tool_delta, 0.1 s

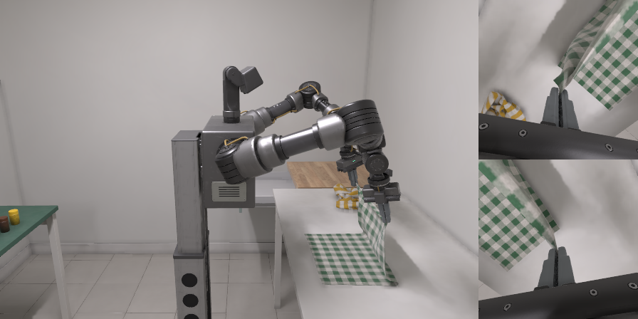R 492 520 1133, 26 96 0, 86 -24 -45, 3. L 497 520 1500, 26 97 0, -88 24 -42, 2. Base. Camera 1609, 0 26 96, 100 1 0

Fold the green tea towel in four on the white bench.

R484470516504498506503 L486531517495498494501
